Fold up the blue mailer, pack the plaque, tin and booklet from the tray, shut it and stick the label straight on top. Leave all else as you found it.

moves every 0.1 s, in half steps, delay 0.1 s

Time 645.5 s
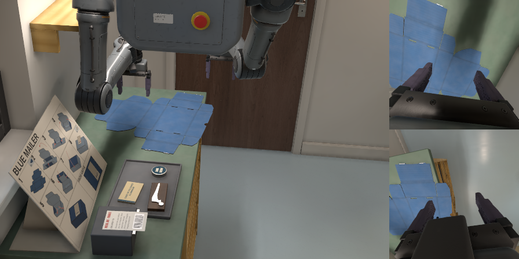C531 R535715711500600500600500491094e551660622 L451711663500600500400500509094e432670575

hold
B500499502
B500496507
B501491513
B501486520
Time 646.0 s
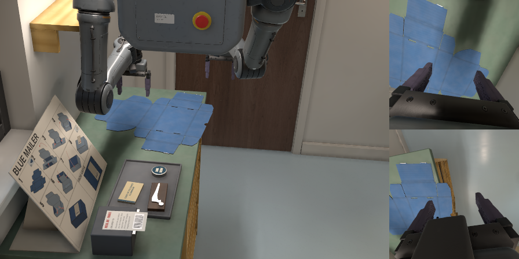C531 R534715711500600500600500492094e551660622 L451711662500600500400500509094e433670575

B501482527
B502478534
B502474540
B503470545
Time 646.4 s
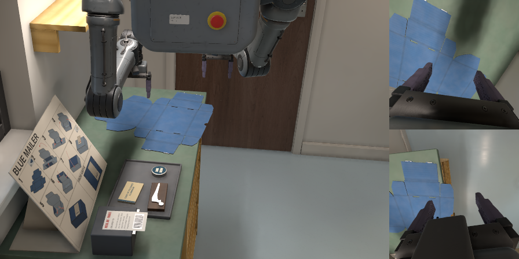C531 R531715714500600500600500500094e555660627 L452711658500600500400500501094e441670569

B503466550
B504463556
B504460561
B504457565
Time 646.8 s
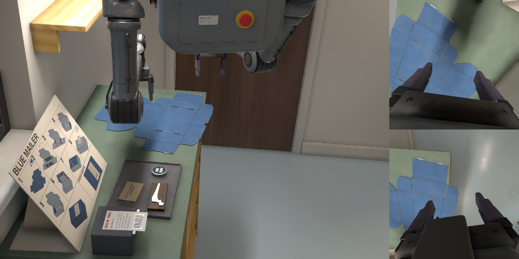C531 R523715719500600500598500517094e561660636 L455711650500600500401500483094e457670561

B505454569
B506452573
B506450576
B506449578
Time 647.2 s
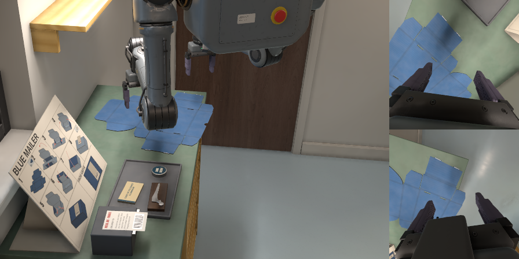C531 R512715722500600500592500538094e567660649 L461711641500600500408500462094e481670555

B507447580
B507446581
B507446582
B507446583
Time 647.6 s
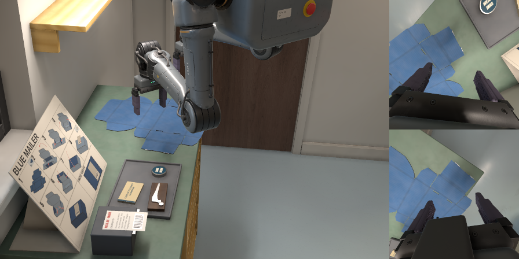C531 R499715724500600500580500560094e570660666 L470711632500600500420500440094e510670554

B507446582
B506446582
B506448580
B506449579
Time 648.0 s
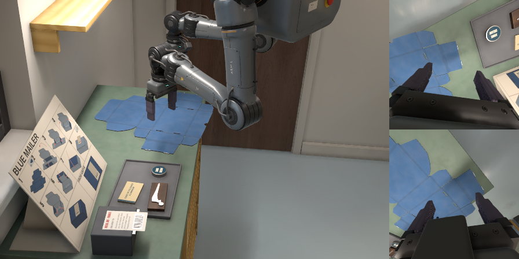C531 R485715721500600500562500578094e569660684 L481711625500600500438500422094e540670560

B506450576
B506452572
B506454569
B505457566
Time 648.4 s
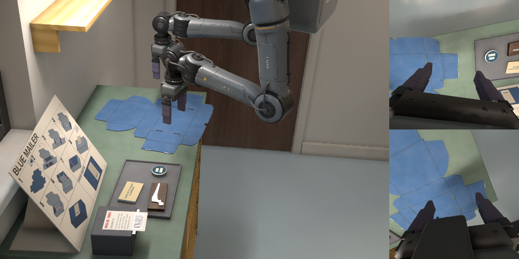C531 R475715717500600500545500589094e564660700 L490711622500600500455500411094e565670572

B504460561
B503463556
B503466551
B503470546
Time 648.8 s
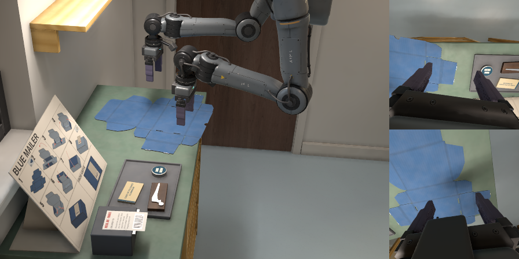C531 R466715711500600500525500597094e557660711 L501711621500600500475500403094e582670586

B503474540
B502477534
B501482528
B501486521
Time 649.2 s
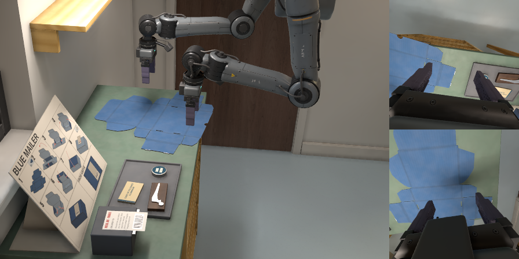C531 R461715706500600500513500599094e551660719 L506711621500600500487500401094e592670598

B501490515
B500495508
hold
hold
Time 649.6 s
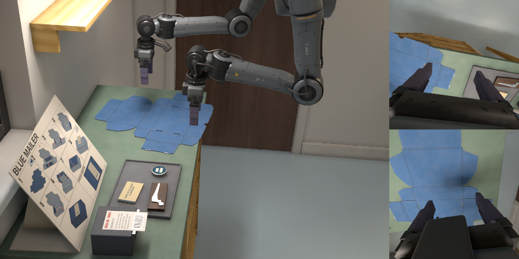C531 R460715705500600500509500600094e549660721 L508711622500600500491500400094e596670602

hold
hold
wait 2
L492498503500500503500
L479492511500502508500
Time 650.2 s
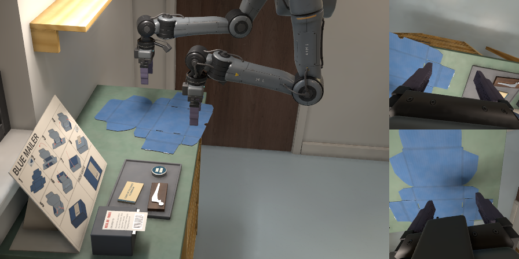C531 R460715705500600500509500600094e549660721 L508711621500600500491500400094e596670602

L466484520498504514500
L452478529498506520500e474504484
L441470538500508527500e470504486
L433462553503510532500e464502481
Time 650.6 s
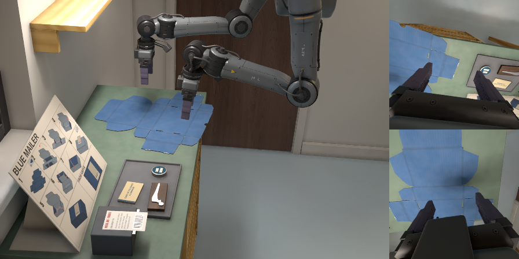C531 R460715704500600500509500600094e549660721 L501708625490599499488498401094e592671600

L427454566506512535500e455500475
L428446580509514538500e446498473
L437440594512518540500e443496467
L449438607518522540500e439494463
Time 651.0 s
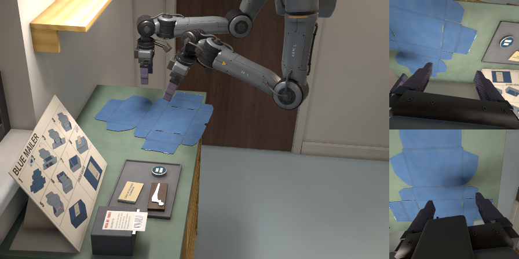C531 R460715705500600500509500600094e549660721 L484697643461592506478498402094e581671594

L466438618523526537500e434488462
L491444624526532531500e431482460
L519454625528538523500e428476457
L542464621528542514500e426472463
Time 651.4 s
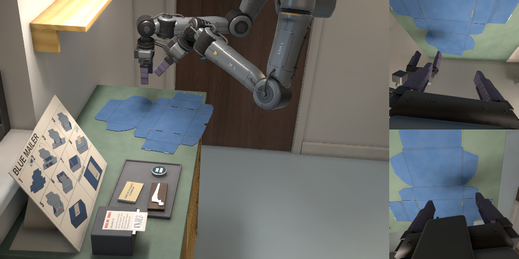C531 R460715705500600500509500600094e549660721 L478685665443578527461504408094e565668585

L555466615526544507500e422468473
L568468604523546502500e421464483
L579476588518546495500e420460487
L590492565511546488500e419454486
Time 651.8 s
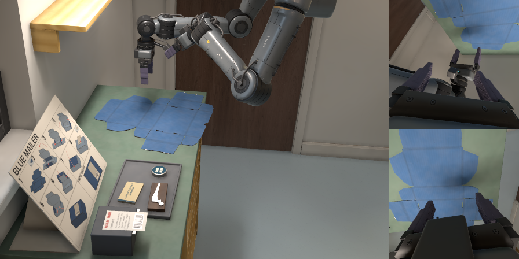C531 R460715705500600500509500600094e549660721 L492677692455565561430517430094e548660579

L597508542505546483500e420446487
L593514525498544482500e422442491
L585502523494542489500e423442508
L575490525493544496500e422442524
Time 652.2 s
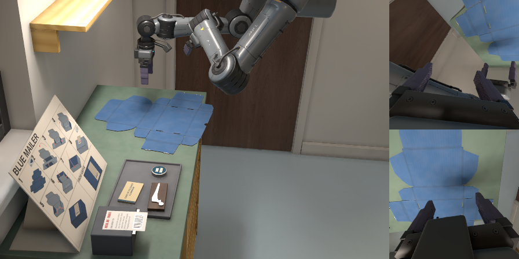C531 R460715704500600500509500600094e549660721 L510678700481567572416527453094e531649576

L568486523490544502500e422438535
L562490512488542505500e430434539
L557496500486540506500e437430537
L547506486482536508500e441426538
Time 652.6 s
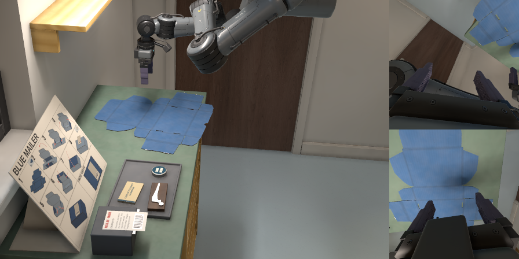C531 R460715705500600500509500600094e549660721 L526676704506573568404522483094e515636583

L538510475478534510500e447424538
L531512466476532508500e454422539
L522516458475528510500e459422536
L512518451474524511500e465420536
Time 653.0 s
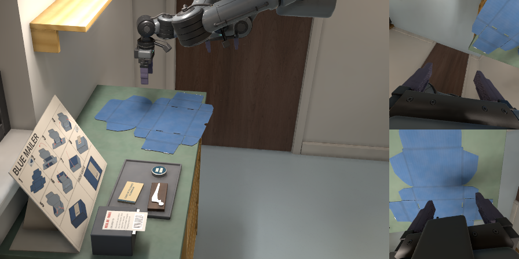C531 R460715705500600500509500600094e549660721 L534679698515584552401515505094e503619591

L503516446474520511500e473422535
L494516441474518511500e480426531
L487514440474516511500e486432530
L481512440474512511500e489434527
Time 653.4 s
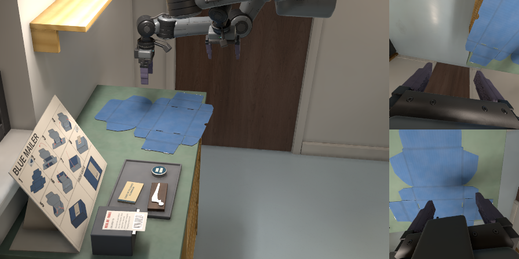C531 R460715705500600500509500600094e549660721 L534682686513594531402508518094e497602597

L477508442474508511500e491436527
L475504445476506511500e495444523
L475502450481506509500e498454517
L476502454482504508500e499458513
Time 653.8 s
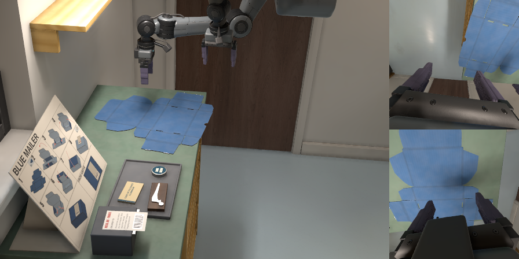C531 R460715705500600500509500600094e549660721 L529684673506599513403503523094e495589603

L480500460485502508500e501460514
L481498470488502508500e501470511
L485498478490502505500e502480513
L492498485493500502500
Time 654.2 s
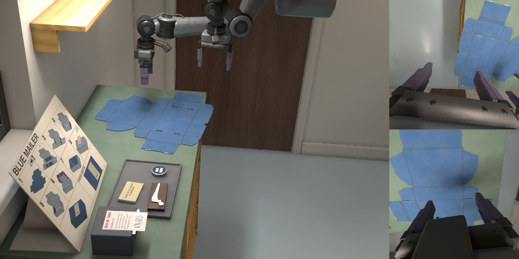C531 R460715705500600500509500600094e549660721 L525684665501600502403500525094e495581605

L495498493
hold
hold
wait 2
R496498499501498501500
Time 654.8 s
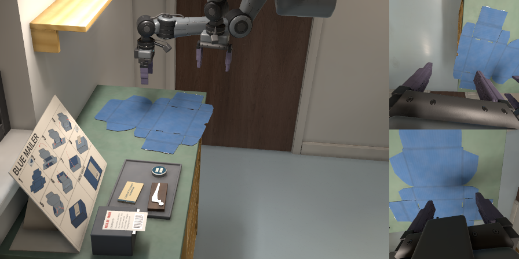C531 R460715705500600500509500600094e549660721 L524683664500600500403500524094e495579606

R488496495505492507500
R478494491506486514500
R472492486508482518500
R466488478511476521500
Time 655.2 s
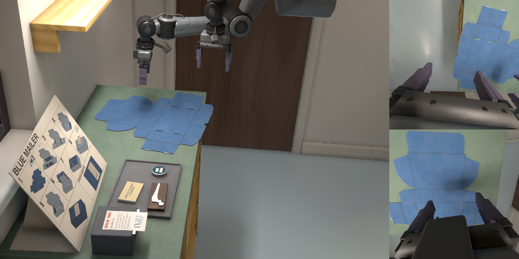C531 R457714703493600504502497600094e549660722 L524684664500600500403500524094e495579606

R463488469513468525500
R463488461514464529500
R463486448514458532500
R463480437512454535500e488494535
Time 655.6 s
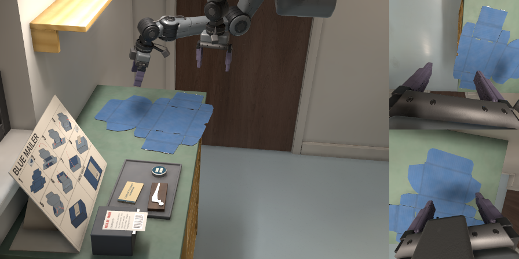C531 R449712697475596509482486597094e547659726 L524684664500600500403500524094e495579606

R462470425509450538500e479488541
R463454410503446541500e471480544
R466430394496442543500e459466549
R476408387489440542500e446450557
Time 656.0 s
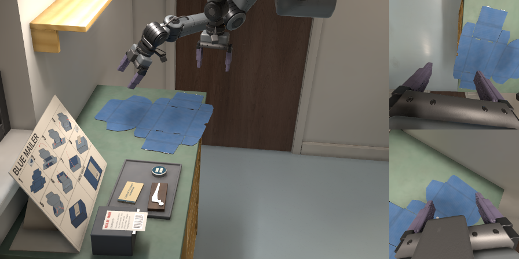C531 R440703677443582497450468581094e543656734 L524684664500600500403500524094e495579606

R496402391483442533500e439436558
R522412404481444521500e441426557
R545432430485448505500e446422554
R563454457490454493500e453420552
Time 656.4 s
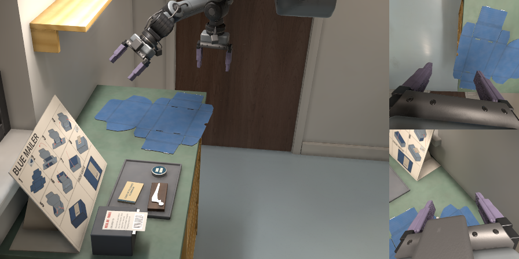C531 R442683655435566462428462558094e530643747 L524683664500600500403500524094e495579606

R574476484495460485500e460418550
R580494507500466476500e467420546
R581506530507474471500e475424542
R576510547511480470500e482428538
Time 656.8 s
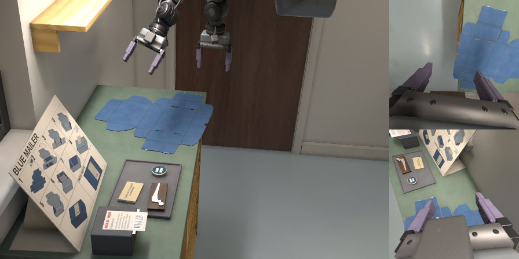C531 R456680652455571446412472538094e522625758 L524684664500600500403500524094e495579606

R569512555513486468500e488434535
R559512556513492471500e491444527
R550508556512496475500e495454523
R539504549510498480500e498462520
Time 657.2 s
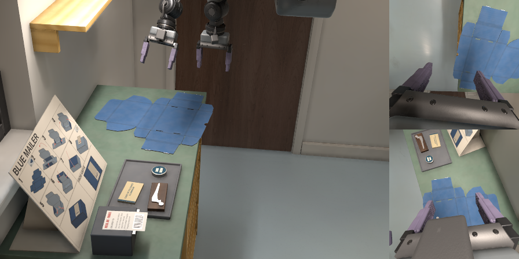C531 R473683665480584450404492525094e519612765 L524684664500600500403500524094e495579606

R529504537509498484500e498472511
R517502520507500490500e497484503
Re499492501
hold
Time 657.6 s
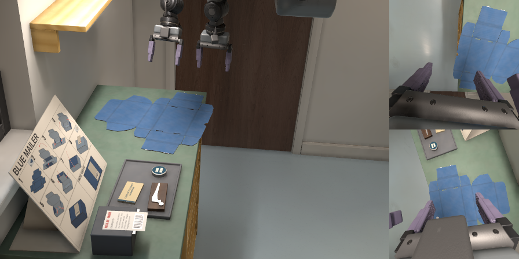C531 R478684672488588455403500525094e519606768 L524683664500600500403500524094e495579606

R500500500
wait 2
R500504500 L500504500
R500514500e500514500 L500514500e500512503
R500526500e500528500 L500526500e500524503
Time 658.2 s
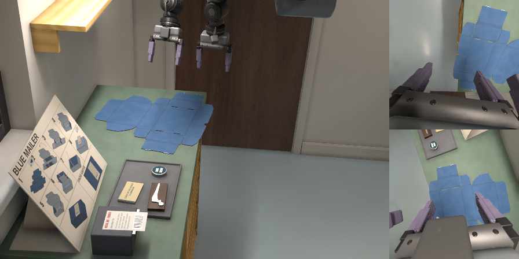C531 R478684672488588455403500525094e518605768 L524684664500600500403500524094e495579606

R501536499e500538500 L500536500e500536500
R499544499e500542500 L500544500e499544501
R500548500e500544500 L500548500e500546503
R500548500e500546500 L500548500e500546503
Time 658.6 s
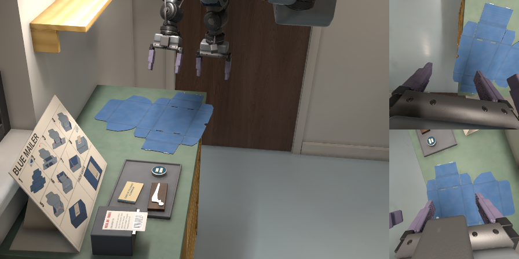C531 R478693672488588455403500525094e518613768 L524693664500600500403500524094e495587606

R500544500e501544501 L500544500e500544500
R500540500e501540501 L500542500e500542500
R500536500e500538500 L500538500e500538500
R500540500e500540500 L501538499e500538500
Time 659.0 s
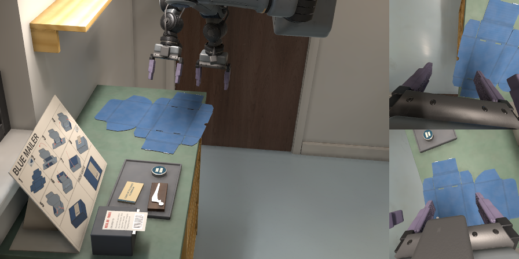C531 R478703672488588455403500525094e519623768 L524703664500600500403500524094e495597606

R500538500e500538500 L500536500e500538500
R500534500e500536500 L500534500e500536500
R500536500e500536500 L500536500e500536500
R500536500e500536500 L500536500e500536500
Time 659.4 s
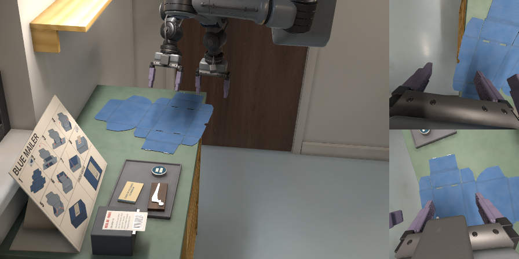C531 R478711672488588455403500525094e519631768 L524711664500600500403500524094e495605606

R500536500e500536500 L500536500e501536501
R500534500e499536501 L500536500e500536500
R500542500e500540500 L500540500e500542500
R500540500e500538500 L500538500e500538500
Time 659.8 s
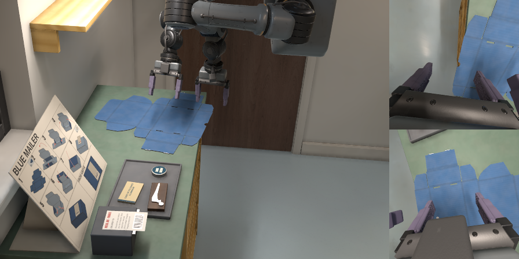C531 R478719672488588455403500525094e519640768 L524719664500600500403500524094e495613606

R500536500e500538500 L500536500e501536501
R500532500e500536503 L500532500e500534500
R500524500e500528503 L500524500e501528499
R500510500e499514501
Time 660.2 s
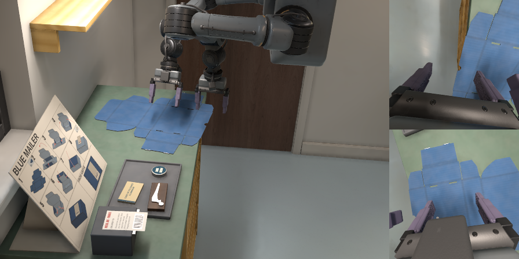C531 R478728672488588455403500525094e519648768 L524727664500600500403500524094e495622606

hold
hold
hold
hold
R500510500500500500460 L500510500500500500460
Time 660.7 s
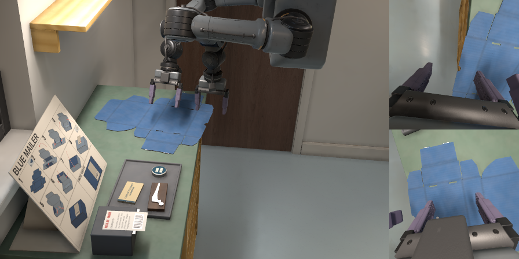C531 R478728672488588455403500525094e518650768 L524728664500600500403500524094e495623606

R500520500500500500460 L500520500499500501460
R500532500500500500460 L500534500499500501460
R500542500 L500544500
R500544500500500500460 L501544499
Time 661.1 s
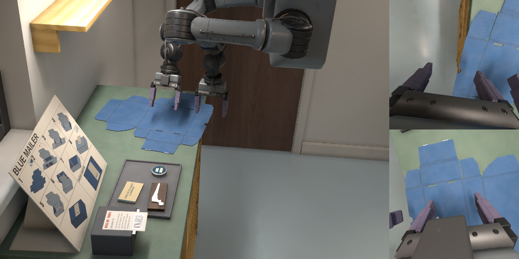C531 R478732672488588455403500525083e519652768 L524732664500600500403500524094e495627607

R500536500500500500462 L500536500500502500460
R500524500 L499524499500502500460
R500514500 L500514500500500500460
R500508500 L500506500500498500463
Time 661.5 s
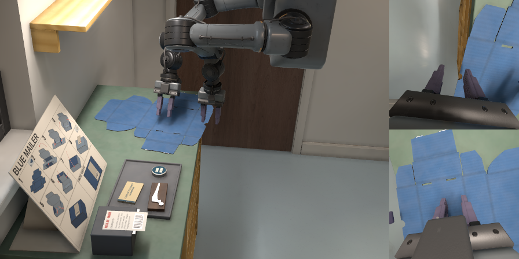C531 R478740672489588455403500525031e519656767 L524740664500600499403500525037e495633608

L500502500
hold
hold
R500514500499498501500 L497518503500500497500
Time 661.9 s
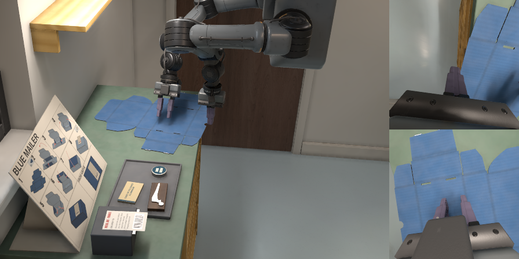C531 R478741672489588455403500525031e519657766 L524741663500600499403500525000e495633608

R501528501 L497534506501500493500
R503528503 L499530504e502516504
R500520500 L499516501
R499518499 L497510500
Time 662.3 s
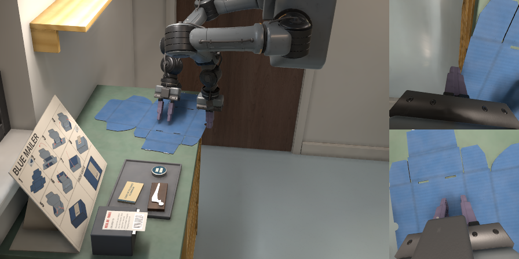C531 R479745672488588454403500524031e520659766 L524746664503600500403503524000e495637608

R500518500 L499510499
hold
hold
R500518500
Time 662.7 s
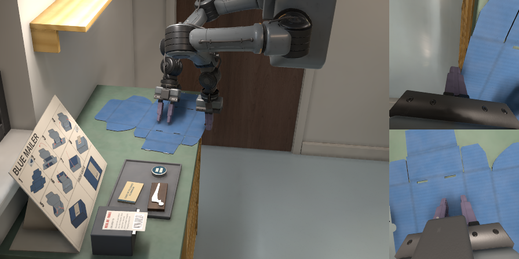C531 R479746672488588454403500524031e520660766 L523748664503600500403503525000e495638609

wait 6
R509522502 L500502497
R514524505 L499506499
R517526505 L496506502
R521526503 L493502505
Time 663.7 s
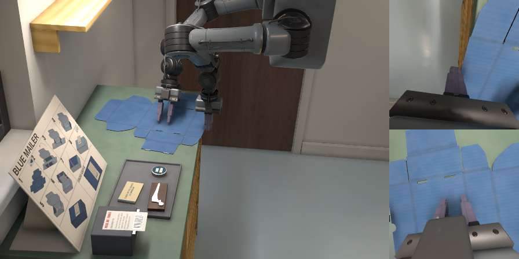C531 R479746672488587453403499524031e521660767 L522748664503600500403503524000e495638609

R528526501 L488500505
R535526500e501504499 L481500507
R535526500e500502497 L481496507502498507500
Re501510493 L481490507504498514500
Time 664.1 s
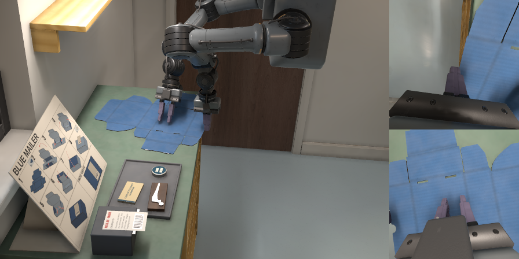C531 R479746672486587453403498525027e521660768 L521749664505600499403505525000e495638608

R521526500 L483486507504500520500
L483484507507500525500
R520526502 L485484505507498531500
L485480505508498536500
